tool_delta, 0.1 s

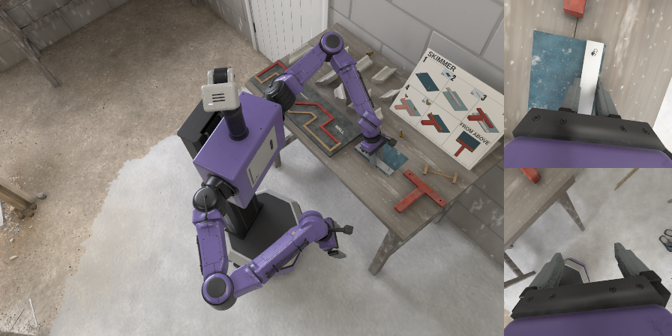R 117 1284 401, 44 90 3, 8 0 -100, 94. L 322 1396 778, 22 94 -27, -78 0 -63, 29. Base. Camera 2266, -13 87 48, 99 14 0

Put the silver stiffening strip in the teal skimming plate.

L500500500500500500521 B500500500
